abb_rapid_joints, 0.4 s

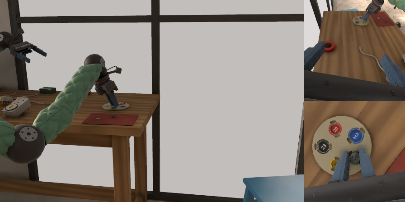R joints 59 22 -45 82 -141 92 34, 992 -129 829, 42 3 -91, 6 -100 0, 20. L joints 40 59 -24 113 -83 54 -32, 788 312 1014, 52 -75 -41, -85 -51 -15, 110. Torso joints 544. Camera 341 -1339 1207, 56 79 -26, 81 -58 -1
T_ROB_R: MoveAbsJ [58.8,22.0,-45.5,82.1,-141.1,92.0,34.2], vmax, fine, tool0;
T_ROB_R: g_MoveTo 19.6;
T_ROB_L: MoveAbsJ [39.9,59.0,-23.7,112.6,-83.3,53.8,-31.7], vmax, fine, tool0;
T_ROB_L: g_MoveTo 110.0;
Set_torso [543.6];

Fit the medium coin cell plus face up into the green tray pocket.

T_ROB_R: MoveAbsJ [58.5,22.2,-45.5,82.3,-141.1,91.9,34.3], vmax, fine, tool0;
T_ROB_R: g_MoveTo 18.1;
